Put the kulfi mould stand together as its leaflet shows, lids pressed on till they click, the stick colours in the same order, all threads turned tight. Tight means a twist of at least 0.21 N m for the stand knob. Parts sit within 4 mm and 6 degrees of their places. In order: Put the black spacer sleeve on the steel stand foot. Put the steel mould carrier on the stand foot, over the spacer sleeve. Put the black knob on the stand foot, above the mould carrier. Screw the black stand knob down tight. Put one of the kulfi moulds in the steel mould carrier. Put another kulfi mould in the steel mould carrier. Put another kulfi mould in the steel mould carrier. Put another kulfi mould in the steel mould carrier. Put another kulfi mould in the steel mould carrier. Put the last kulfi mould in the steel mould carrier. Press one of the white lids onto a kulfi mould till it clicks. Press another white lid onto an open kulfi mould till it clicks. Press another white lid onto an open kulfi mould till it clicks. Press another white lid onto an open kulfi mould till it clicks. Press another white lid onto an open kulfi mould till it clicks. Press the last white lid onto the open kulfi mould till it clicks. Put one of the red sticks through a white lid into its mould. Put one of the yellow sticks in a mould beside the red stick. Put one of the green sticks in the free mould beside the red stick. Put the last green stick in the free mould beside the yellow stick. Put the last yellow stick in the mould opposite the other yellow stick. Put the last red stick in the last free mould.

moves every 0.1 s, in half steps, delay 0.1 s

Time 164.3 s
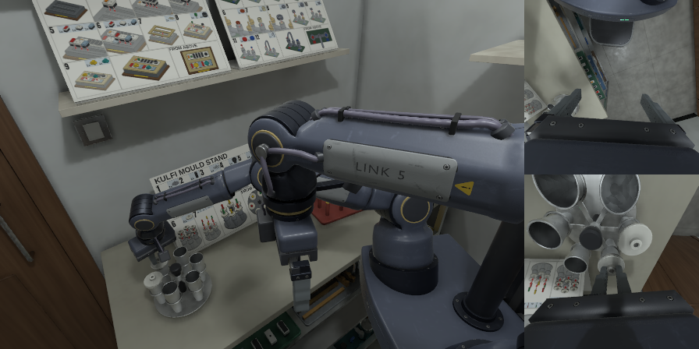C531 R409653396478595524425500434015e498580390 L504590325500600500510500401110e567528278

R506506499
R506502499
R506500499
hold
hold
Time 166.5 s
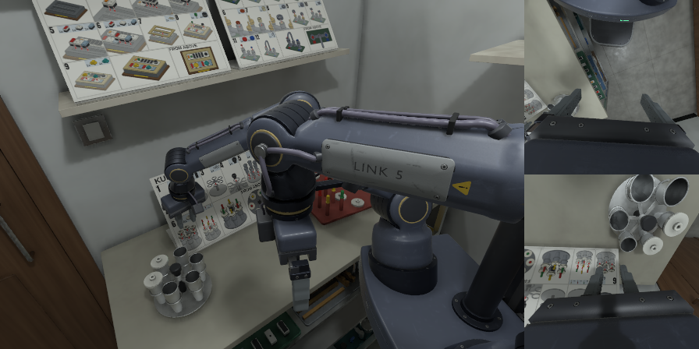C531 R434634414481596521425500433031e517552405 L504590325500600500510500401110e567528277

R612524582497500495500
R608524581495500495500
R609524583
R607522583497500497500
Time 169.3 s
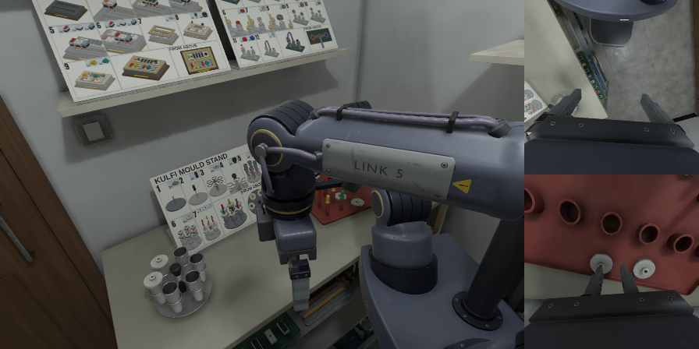C531 R569669546496600503426499433031e571582469 L504590325500600500510500401110e567528277

R514500515
hold
hold
hold
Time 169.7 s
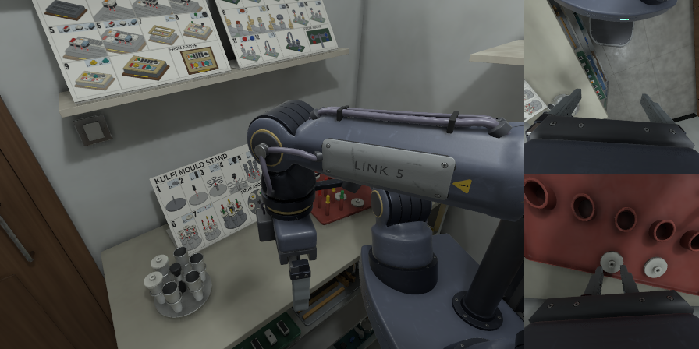C531 R571670549497600503426500433031e574590472 L504590325500600500510500401110e567528277

hold
hold
R500498498
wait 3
R501514498
R501528496
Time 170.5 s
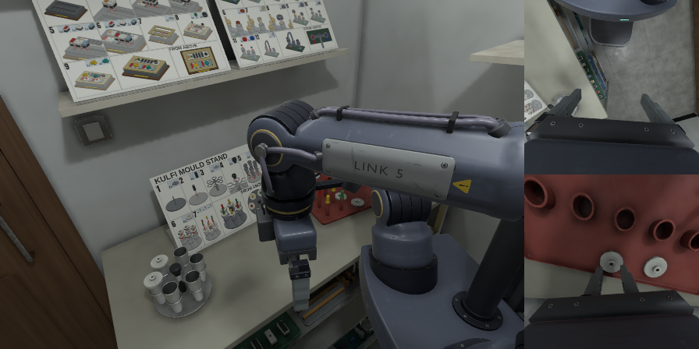C531 R571670549497600503426500433031e573590471 L504590325500600500510500401110e567528277

R501534496500498502500
R500526498500496502500
R501518498
R500508498502498500469
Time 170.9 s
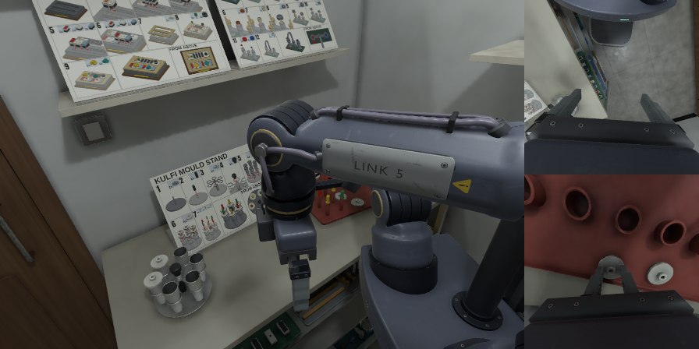C531 R571676549496600503427500432031e574593472 L504590325500600500510500401110e567528277

R501502498502502500500
R501498498500504500500
R501498498500504500500
R502498500500502500500
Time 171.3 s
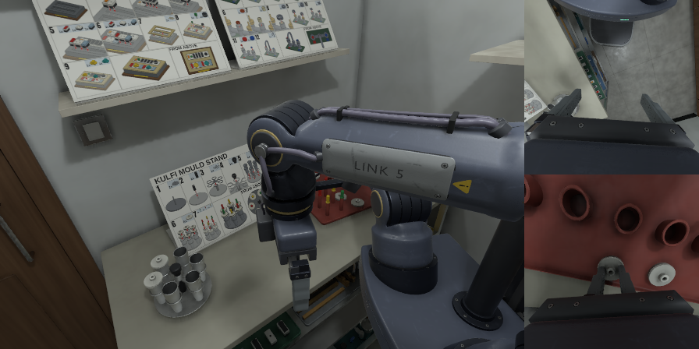C531 R571677549497600504426500433017e573594472 L504590325500600500510500401110e567528277

hold
R501496498
R501480496
R498458492
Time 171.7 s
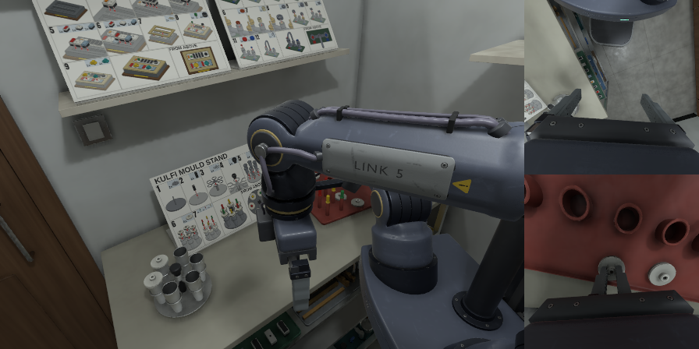C531 R571677549497600504425500433015e573594472 L504590325500600500510500401110e567528277

R487426479
R471408458
R448420428
R431452402
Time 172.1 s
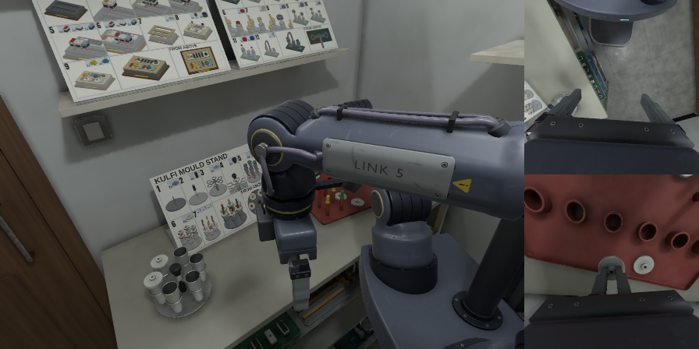C531 R567662544496600505425500433015e572580468 L504590325500600500510500401110e567528277

R419478388
R417486386
R417490386
R417490386
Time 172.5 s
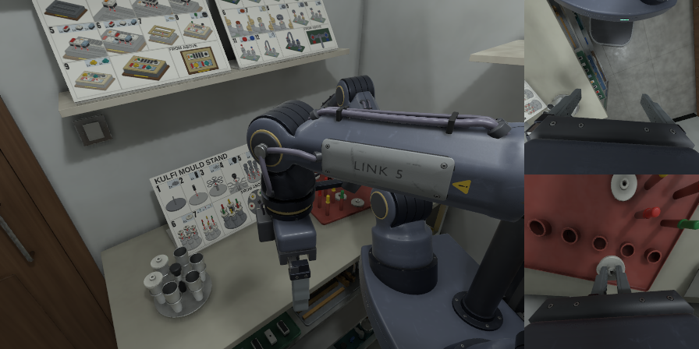C531 R550658522497600505425501433015e564558456 L504590325500600500510500401110e567528277

R417490386
R420490390
R415488387
R417488388
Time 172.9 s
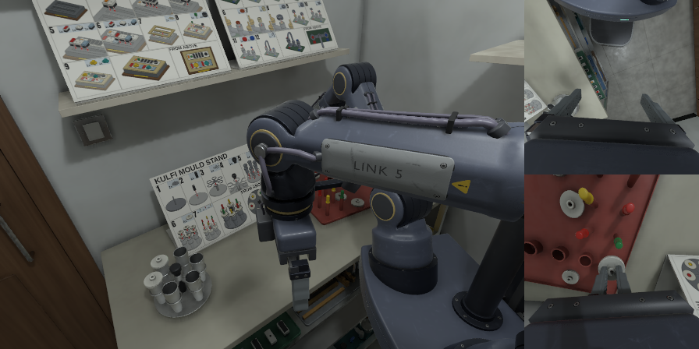C531 R533656499497600504425501433015e559547444 L504590325500600500510500401110e567528277

R418490390
R415490389
R413490389
R416490391
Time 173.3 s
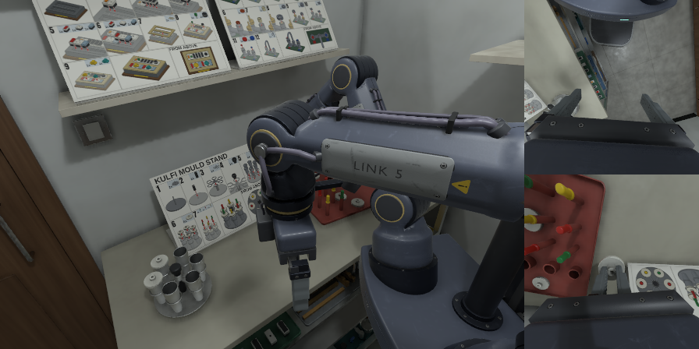C531 R516654477497600504425501433015e556541435 L504590325500600500510500401110e567528278

R413488389
R413488389
R412490390e467502483
R414490393
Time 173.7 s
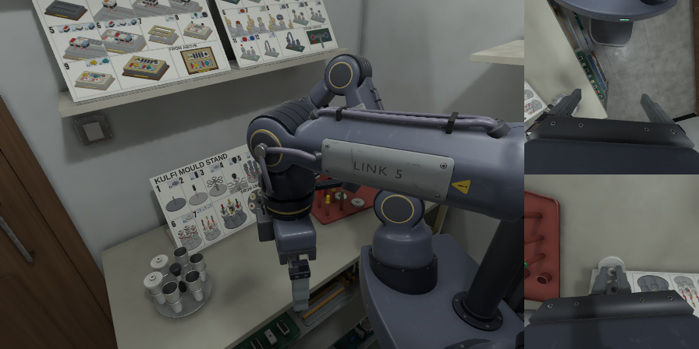C531 R498652455497600504425501433015e551539429 L504590325500600500510500401110e567528278

R412490392
R412490392
R410490392
R412488394
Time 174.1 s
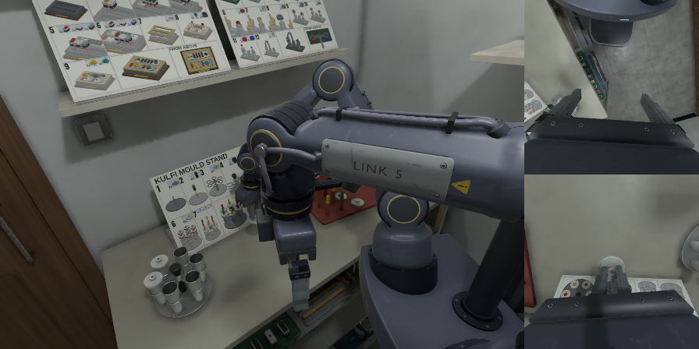C531 R479651433497600504425501433015e542541424 L504590325500600500510500401110e567528278

R411488394
R412490394
R413490396
R411490394
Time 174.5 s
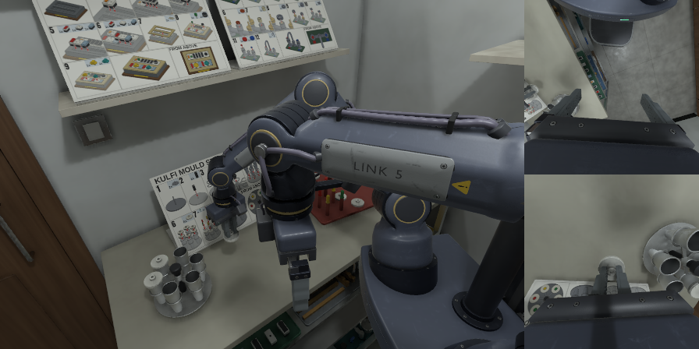C531 R461649411497600504425500433015e529545416 L504590325500600500510500401110e567528277

R409490397
R409490395
R411490396
R420490406
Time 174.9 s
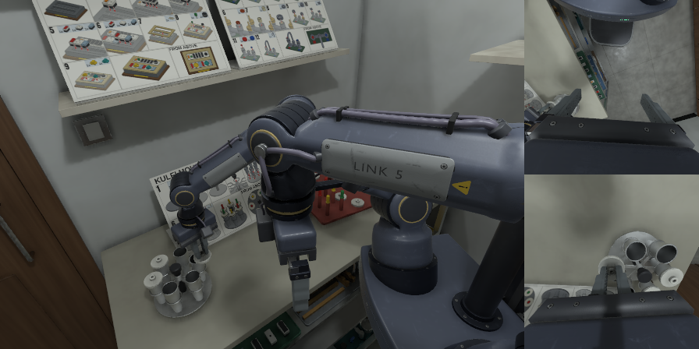C531 R442647390497600504425501433015e515554404 L504590325500600500510500401110e567528277

R439492426
R460494452
R483496480
R496498493
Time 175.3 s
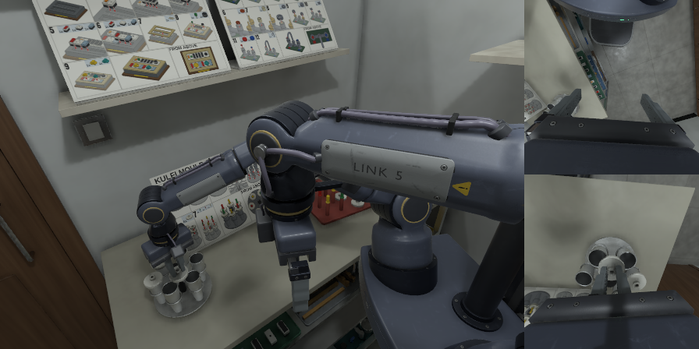C531 R430646377497600504425500433015e506564393 L504590325500600500510500401110e567528277

hold
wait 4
R504498501
hold
hold
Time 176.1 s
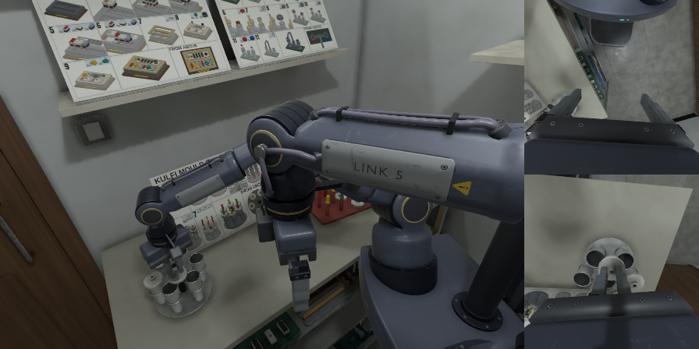C531 R430646377497600504425500433015e505565393 L504590325500600500510500401110e567528277

hold
R492500492
R481504482
R475516475
R476526477
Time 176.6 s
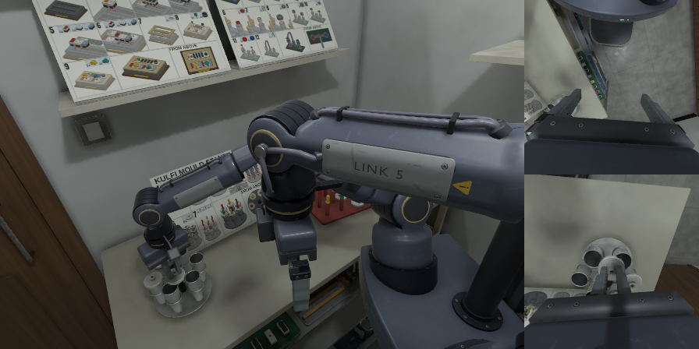C531 R428646375497600504425500433015e504567391 L504590325500600500510500401110e567528277

R486526485
R495522495
R502518500
R502520501
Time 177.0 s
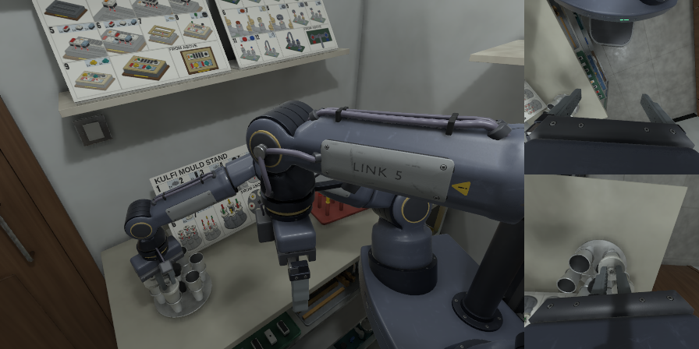C531 R425652372497600504425500433015e501573388 L504590325500600500510500401110e567528277

R502520500
R502524500
hold
hold
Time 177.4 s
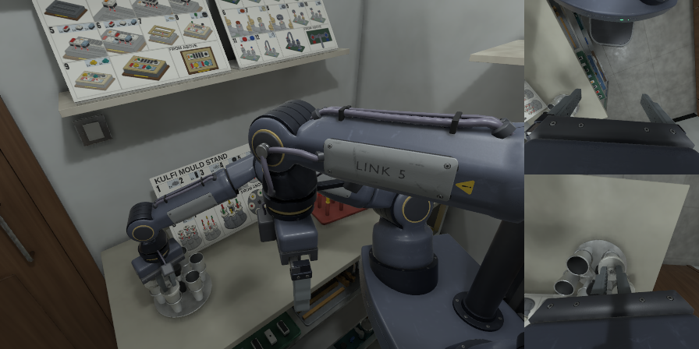C531 R425653372496600504425500433015e500574388 L505590325500600500510500401110e567528277

R504516501
R504510501
R504506501
R504502499
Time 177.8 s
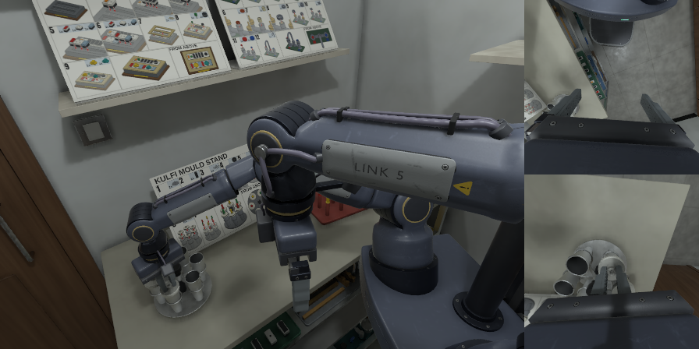C531 R424653372496600504425500433015e500574388 L504590324500600500510500401110e566528278

R504500499
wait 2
R504500499500500500513
R504498499
hold
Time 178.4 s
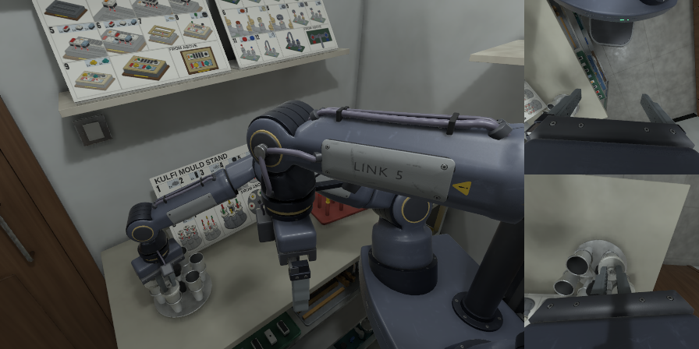C531 R424653372496600504425500433015e500574388 L504590325500600500510500401110e567528277

hold
hold
R502494501
R502478501
R502454501
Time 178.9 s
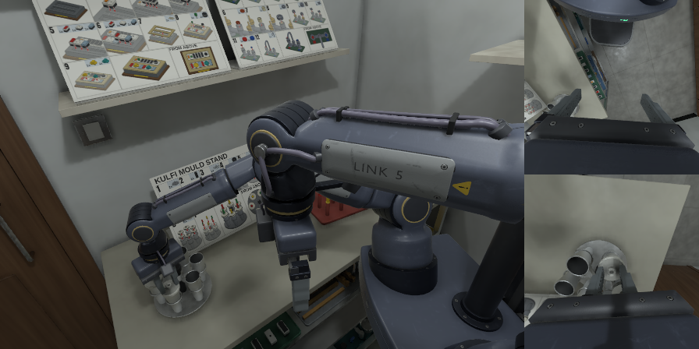C531 R425653372497600504425500433028e500574388 L504590325500600500510500401110e567528277

R505416503500500500503
R513392511
R543408543e541432543
R577452580
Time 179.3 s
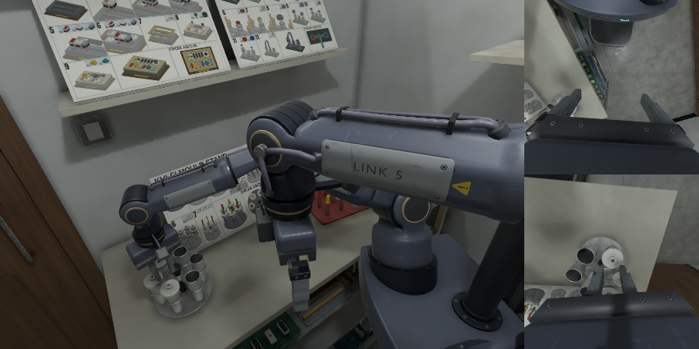C531 R425639373497600504425500433028e503568388 L504590325500600500510500401110e567528277

R595492604
R598514606498500499500
R598524606
R598526606
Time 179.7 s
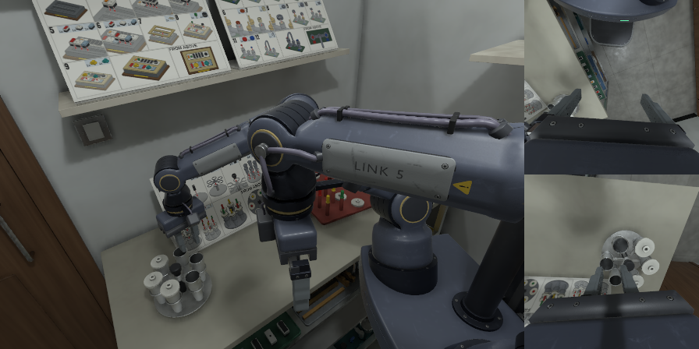C531 R442634391496600504425500433031e517551404 L504590325500600500510500401110e567528277

R595526603
R594526607500500498500
R594526607
R594526609
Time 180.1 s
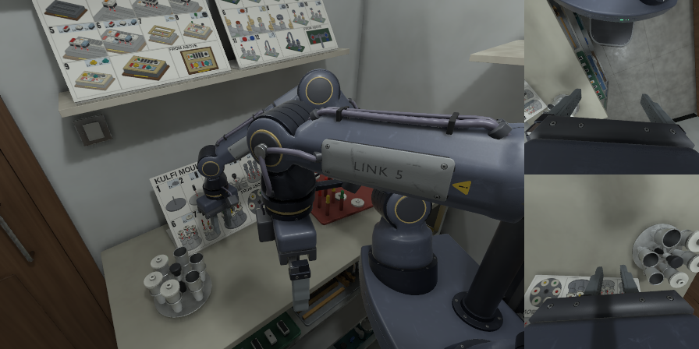C531 R461640413497600503426499433031e531543416 L504590325500600500510500401110e567528277

R591524605500500498500
R590524608
R590526608
R591526612
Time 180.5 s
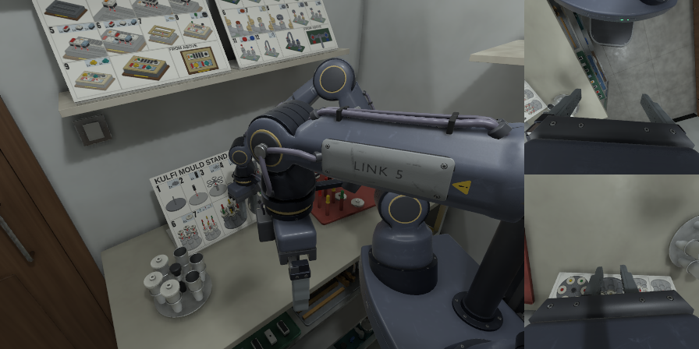C531 R479645435498600502426500433031e543540424 L504590325500600500510500401110e567528277

R589526612500500498500
R584526609
R586526615
R585524611
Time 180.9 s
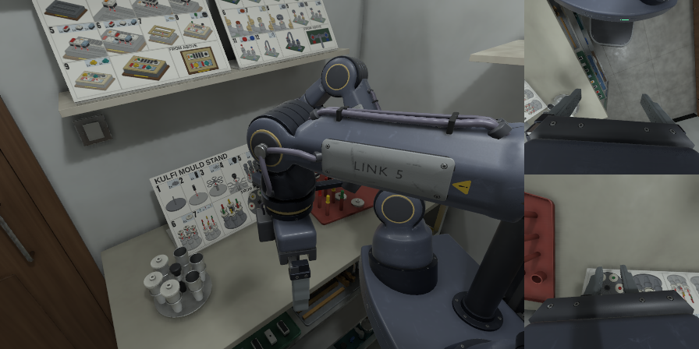C531 R497651458498600501426500433031e550540430 L504590325500600500510500401110e567528277

R585526613500500500500
R583526614
R579526615500500498500
R579524615
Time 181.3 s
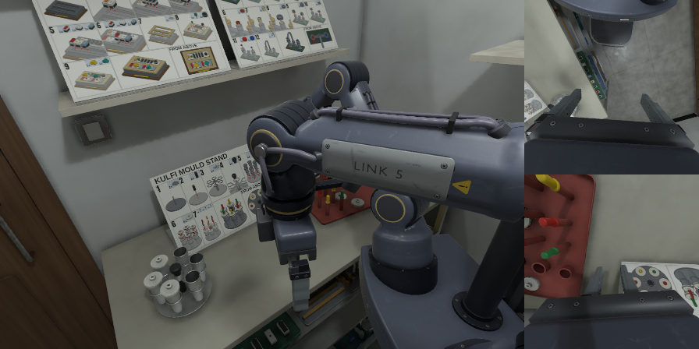C531 R514657482499600501425499433031e552545438 L504590325500600500510500401110e567528277

R577526615e519550561
R580526616e522558565
R580526616500500500500
R578524617
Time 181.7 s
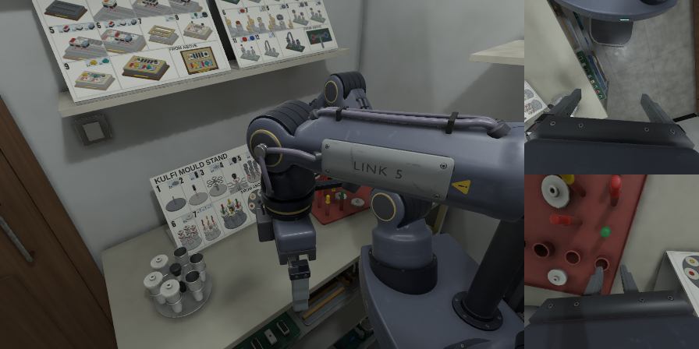C531 R530663506499600500426500433031e555555450 L504590325500600500510500401110e567528277

R572524612
R569524607
R553518582
R536510553
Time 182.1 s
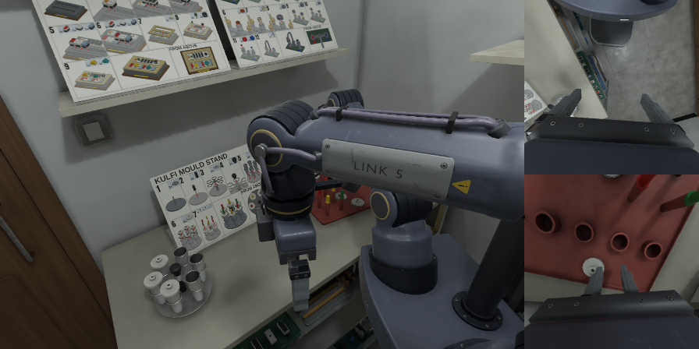C531 R545668530499600500426499433031e560571463 L504590325500600500510500401110e567528277

R516502523
R505500505
R502498500
hold
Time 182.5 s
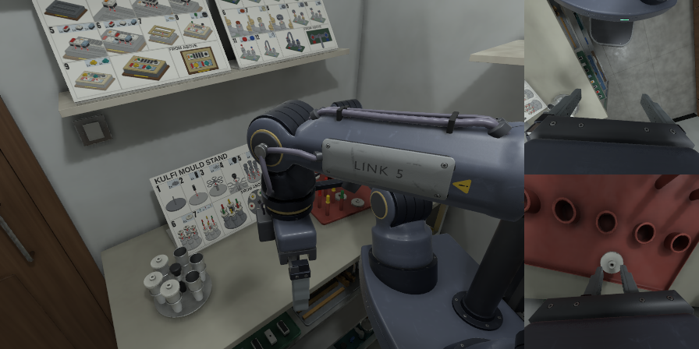C531 R549670537499600500426500433031e562579467 L504590325500600500510500401110e567528277

R502500500500500498500
R501512498
R501526496
R501532496500498500500
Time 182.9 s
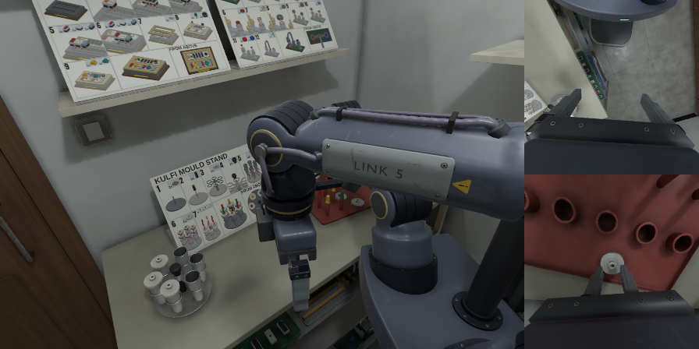C531 R549672537500600500426500433031e562580467 L504590325500600500510500401110e567528277

R501528498500496500500
R502518500
R502508500500498502469
R502500500500502502500
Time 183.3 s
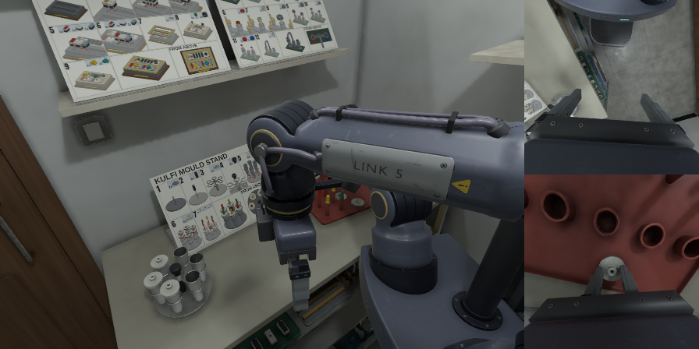C531 R549677537501600499427500432031e561583468 L504590325500600500510500401110e567528277

R501498498500506500500
hold
hold
hold
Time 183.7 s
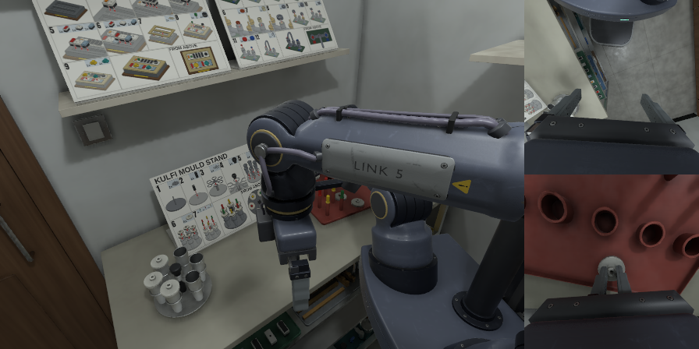C531 R549677537500600499425500434016e561583468 L504590325500600500510500401110e567528277

R503496497
R501480498
R498462490
R483444465
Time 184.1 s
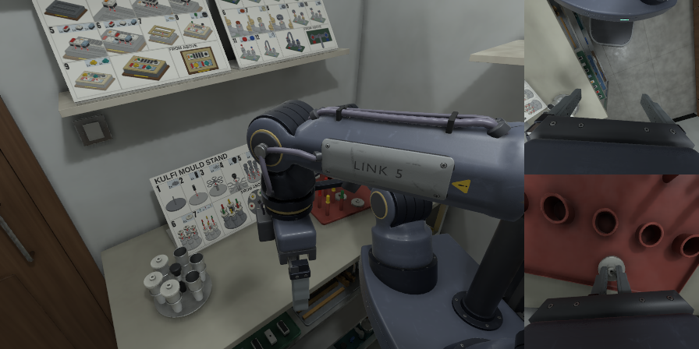C531 R549675537500600500425500434015e561583468 L504590325500600500510500401110e567528277

R467438432
R450450403
R442470389
R434482380
